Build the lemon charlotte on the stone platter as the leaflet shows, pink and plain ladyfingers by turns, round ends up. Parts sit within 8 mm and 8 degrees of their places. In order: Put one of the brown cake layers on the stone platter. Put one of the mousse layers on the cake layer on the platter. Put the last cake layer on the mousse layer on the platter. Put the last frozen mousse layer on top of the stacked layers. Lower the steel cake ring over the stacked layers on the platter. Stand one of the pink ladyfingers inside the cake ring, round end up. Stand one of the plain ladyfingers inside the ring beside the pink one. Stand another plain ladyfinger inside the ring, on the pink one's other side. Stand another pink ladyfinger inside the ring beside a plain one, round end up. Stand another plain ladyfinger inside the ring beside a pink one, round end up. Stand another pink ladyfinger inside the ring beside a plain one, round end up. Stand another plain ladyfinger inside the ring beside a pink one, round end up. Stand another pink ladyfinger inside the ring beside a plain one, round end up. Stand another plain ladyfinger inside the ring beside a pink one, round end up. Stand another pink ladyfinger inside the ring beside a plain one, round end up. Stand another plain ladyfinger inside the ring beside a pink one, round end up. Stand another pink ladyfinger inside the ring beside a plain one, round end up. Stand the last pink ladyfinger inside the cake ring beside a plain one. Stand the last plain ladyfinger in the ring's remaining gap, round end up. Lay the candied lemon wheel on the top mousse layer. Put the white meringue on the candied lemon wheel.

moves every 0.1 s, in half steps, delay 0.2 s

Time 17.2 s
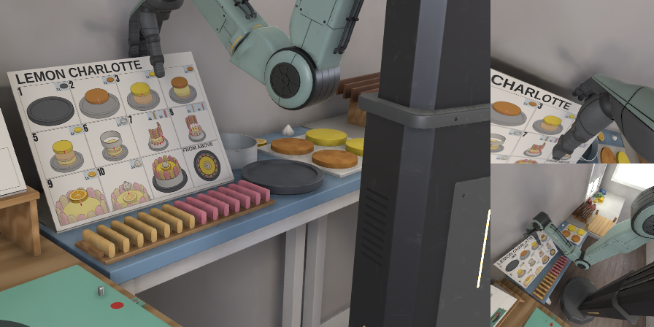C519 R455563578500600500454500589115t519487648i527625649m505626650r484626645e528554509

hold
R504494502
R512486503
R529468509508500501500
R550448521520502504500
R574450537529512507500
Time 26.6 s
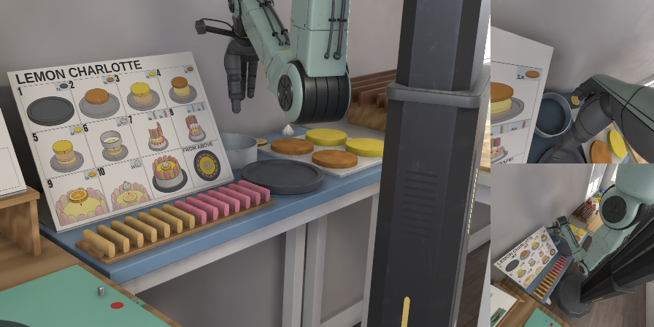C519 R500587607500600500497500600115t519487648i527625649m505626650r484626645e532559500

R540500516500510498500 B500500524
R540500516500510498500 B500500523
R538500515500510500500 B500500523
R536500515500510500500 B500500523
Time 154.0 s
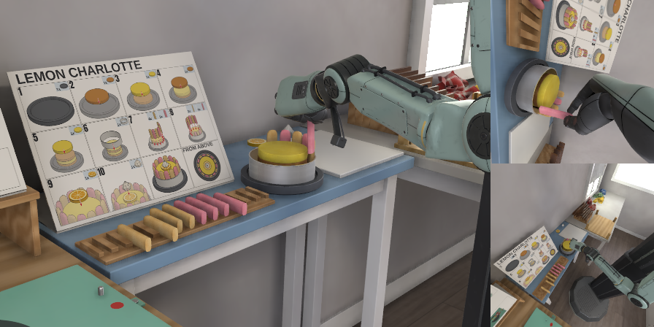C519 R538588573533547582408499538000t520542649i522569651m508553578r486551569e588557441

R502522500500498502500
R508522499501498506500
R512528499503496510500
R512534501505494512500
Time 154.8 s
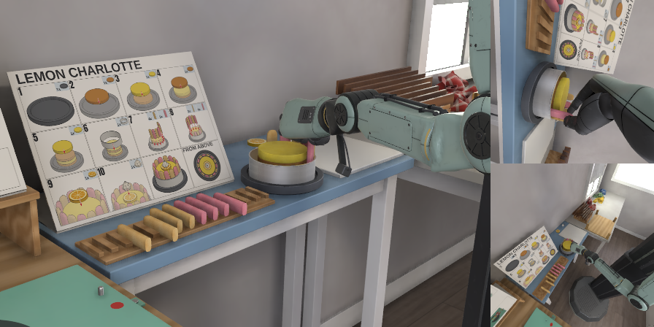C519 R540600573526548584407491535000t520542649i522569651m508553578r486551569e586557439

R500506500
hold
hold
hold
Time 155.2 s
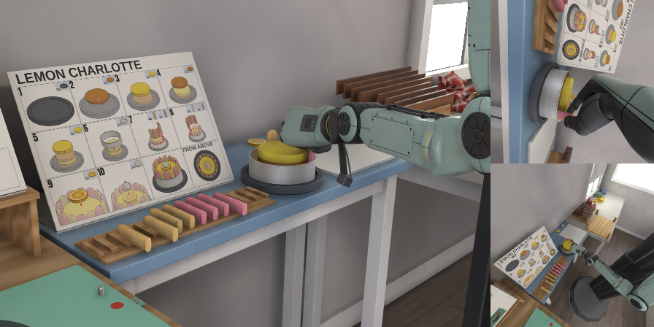C519 R540603573526547584407489534000t520542648i522569651m508553579r486550569e586557438

Rt500502499i500498499
Rt500499500i500501500
hold
Rt500499500i500501500
Rt500499500i500501500
Rt501498500i500502500
Rt501497500i500503500
Rt500497500i499504499m500500502r500499503
Rm500501504r500499506
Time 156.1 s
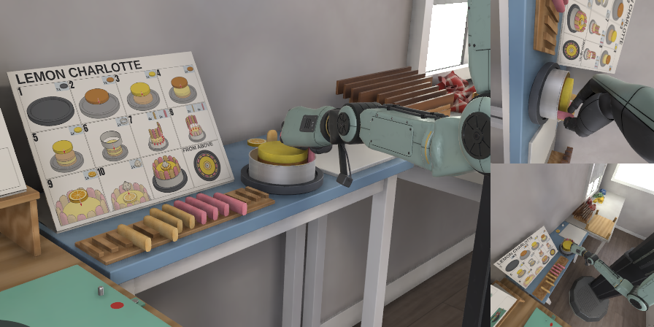C519 R540603573526547584407489535003t520540648i522572651m508553579r486550569e586557438

Rt499500501m500501505r500499507
R500498500m499501505r500499506
R502496500t500501500m500500503r500499504
R502488500i500499500m500500503
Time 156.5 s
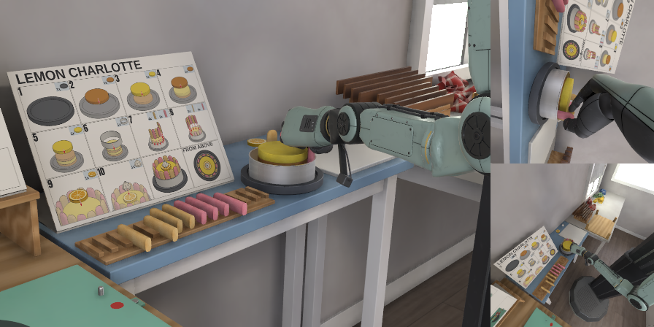C519 R540603573526547584407489535008t519537649i521575650m508554583r486549576e586557438

R500478500r500500501
R500466500m500500502
R500458500
R481460490492496497500m500499502
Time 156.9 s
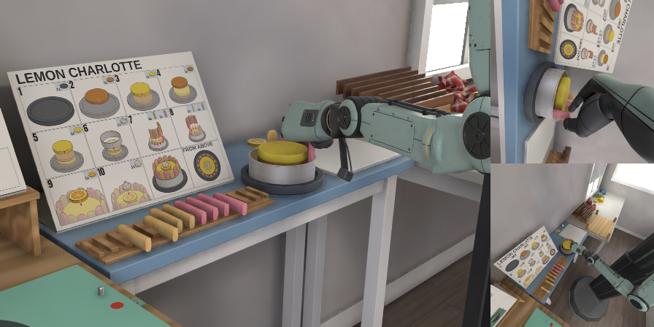C519 R540600573526547584407489534007t519538648i521574650m508554587r486548579e586557438

R456470476481488492500
R434484462473482488500
R419500451465480487500
R410512444458478484500
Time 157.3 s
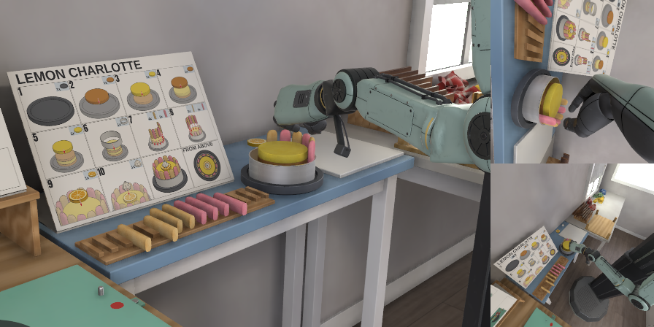C519 R534593569523554581405496530006t519538648i521574650m508553589r486548579e588557438

R404518441456474484500
R402522437454474484500
R403522435452474484500
R405522433452472484500
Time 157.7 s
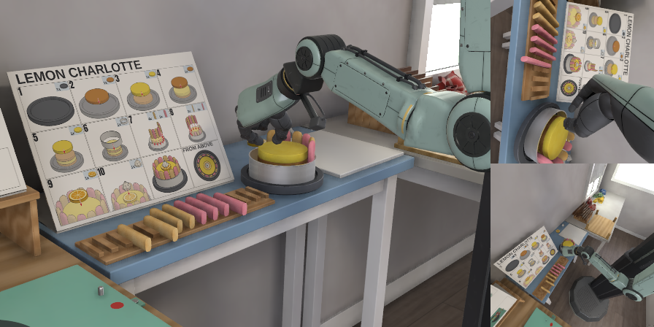C519 R514596556518573565402514512006t519538648i521574650m508553589r486548579e586559450

R405522433450472485500
R405520431451474487500
R407518430451474487500
R409518432449474489500
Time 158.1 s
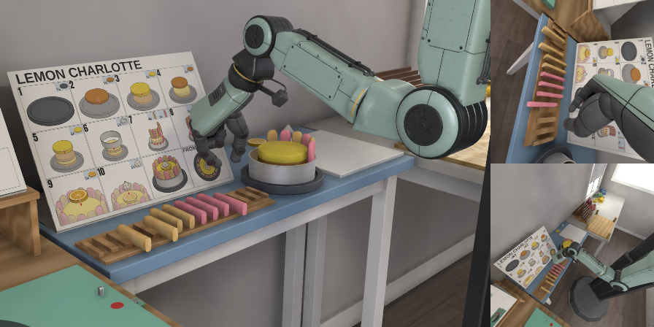C519 R494602541518590541405526485006t519538648i521574650m508553589r486548579e573560466

R411514434449476491500
R418512437453478492500
R429510444457482494500
R435508448459484494500
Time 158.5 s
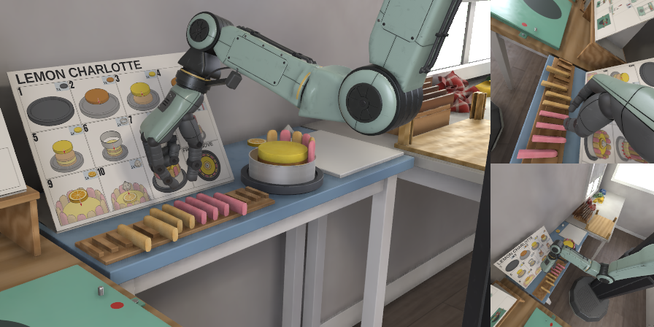C519 R474606525522597511412524459006t519538648i521574650m508553589r486548579e554556481

R441506453463486495500
R448506461468488497500
R452508464470490497500
R457508468474492496500
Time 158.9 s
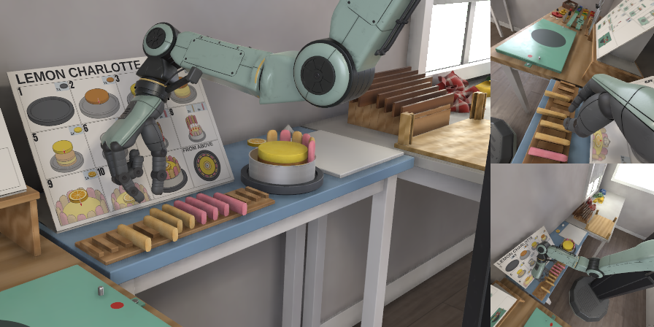C519 R461607513528595487419515443006t519538648i521574650m508553589r486548579e538549491

R463508473478494498500
R470508477480496498500
R479514486486498499500
R489518493
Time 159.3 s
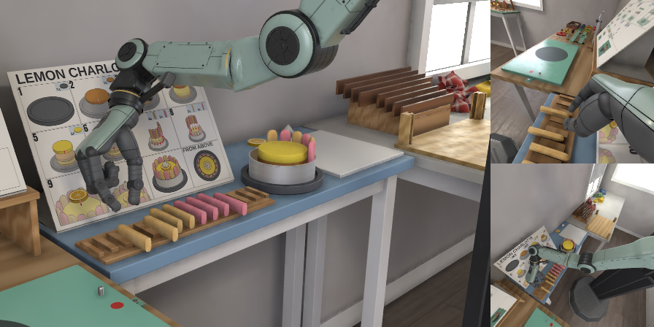C519 R452609506532590471424506436006t519538648i521574650m508553589r486548579e525539498

R498512496498500500500
hold
hold
hold
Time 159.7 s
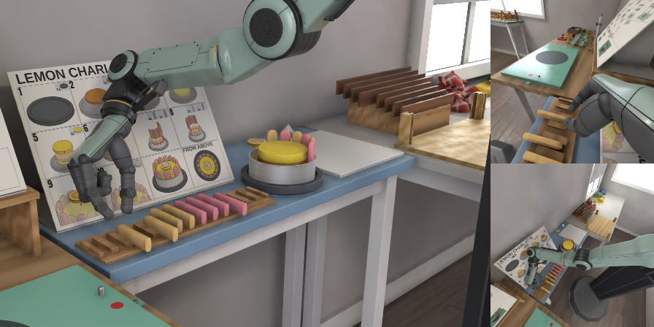C519 R450612504533588467424504435006t519538648i521574650m508553589r486548579e519533501

R504512498
R507522493
R509524491
R507520493
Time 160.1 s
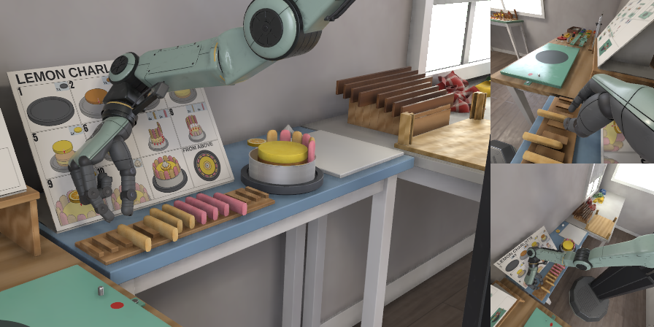C519 R451613503533588467424504435006t519538648i521574650m508553589r486548579e519533501

R506514495
R504510496
R502506498
R500504498
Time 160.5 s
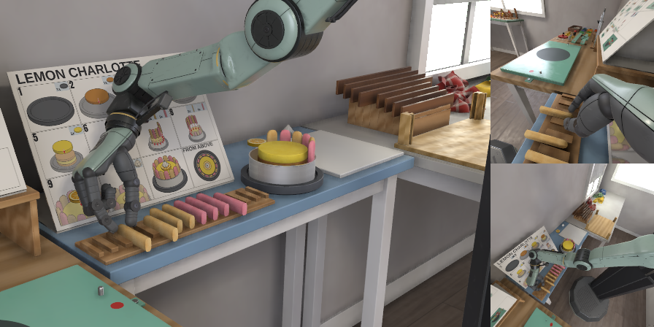C519 R452617502533588467424504435006t519538648i521574650m508553589r486548579e519534501

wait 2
Ri500501501
hold
R502502500
Rt500504500i500497500
Ri500495500
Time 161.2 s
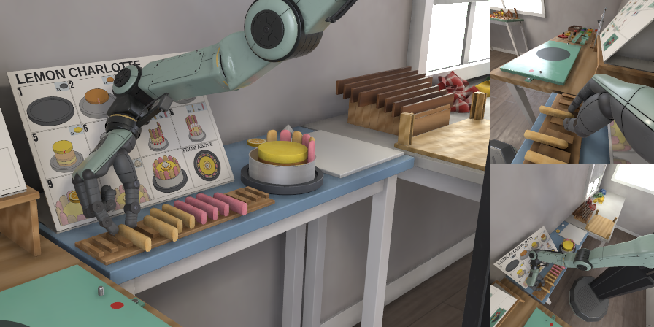C519 R452618502533588467424504435005t519538648i521573650m508553589r486548579e519534501

Ri501494500
Rt500503501i501494500
Rt500501500i500497499
Rt501506498i501493497m500500499r500500499
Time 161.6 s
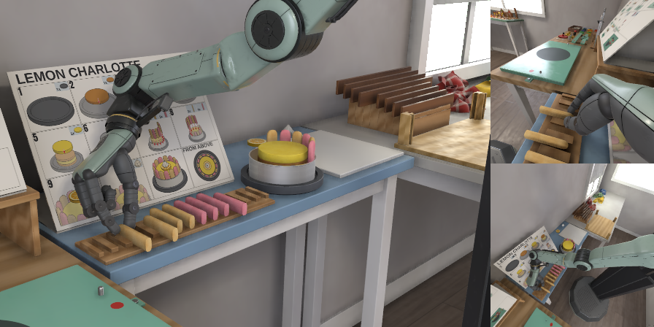C519 R452618502533588467424503435001t520541649i522570651m508553589r486548579e519534501

Rt501510496i502489496m500500496r500500496
Rt501512496i502488496
R500498500t501512496i502488496m500500496r500500496
R498492502m500500496r500500497
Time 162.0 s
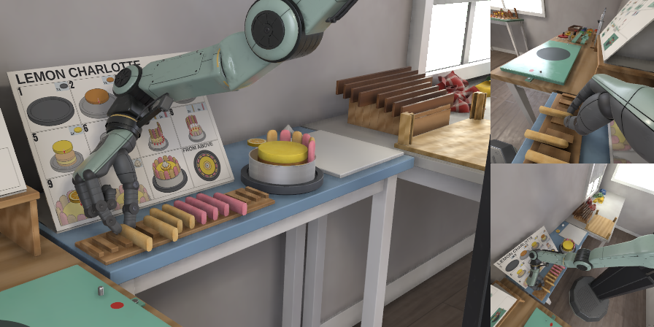C519 R453618502533588467424504435000t520542648i522568650m508553586r486548577e519534501

R496484504t501510497i502490497m500500496r500500497
R495478507t500506498i500494498m500500496r500501497
R493472507t500504499i500495498m500500496r500501497
R493466511502500500500
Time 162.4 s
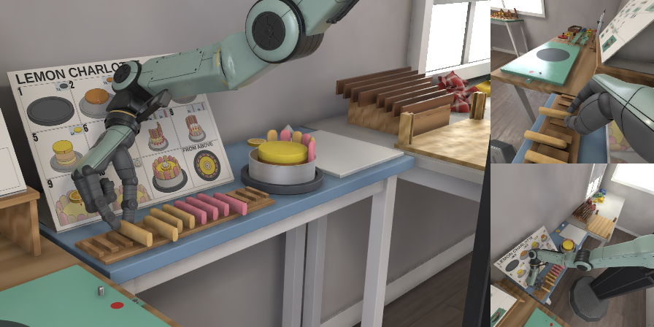C519 R452616502533588467424504435000t520543648i522568650m508553581r487549573e520534501

R506470518510502497500t501505499r500501499
R520474524518502494500t501506499
R531478529523504492500t501508498i501492498r500501499
R542482536531506489500t501509497i501491497m500501499r500501498
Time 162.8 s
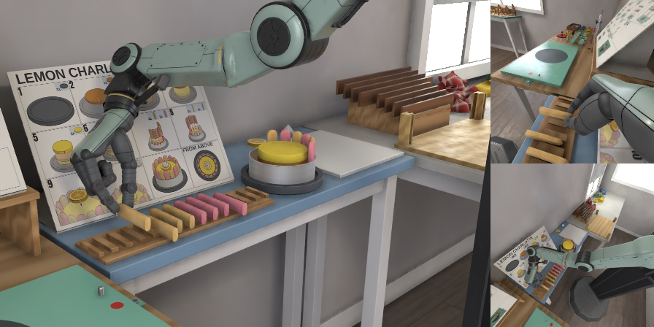C519 R452609506534590471424508436000t519542648i522568650m508553578r486550570e522536500

R550486538535508487500t502510497i502489497m500501498
R556486541539510484500t502511496i502488496
R565484548543514484500t502512496r500501499
R571482554547516486500
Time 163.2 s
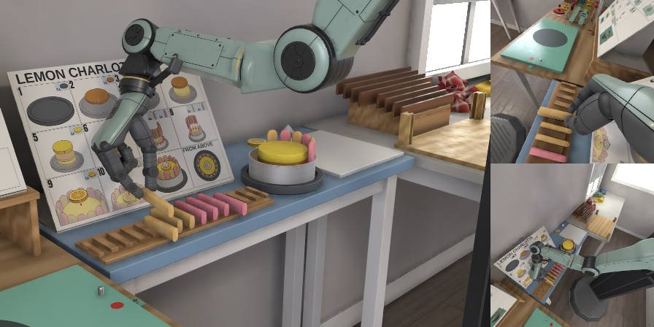C519 R462605515540591491422528445000t520543648i522568650m508554577r486551568e530544494

R576478557551518485500
R580476559553522485500
R580474559553526487500
R580472559551526491500
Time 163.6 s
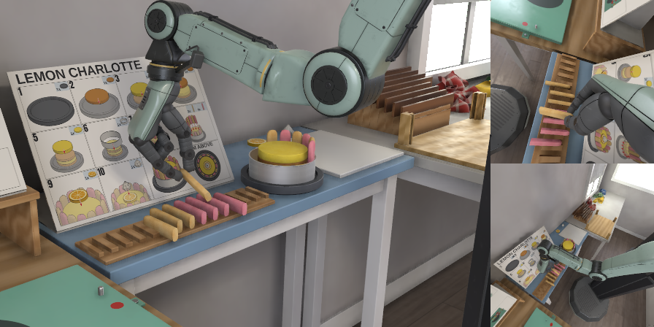C519 R478600528549586516420552471000t520543648i522568650m508554576r486552567e541551486

R580470559552526493500
R580470559552528495500
R580468559552528499500
R578466557553528503500
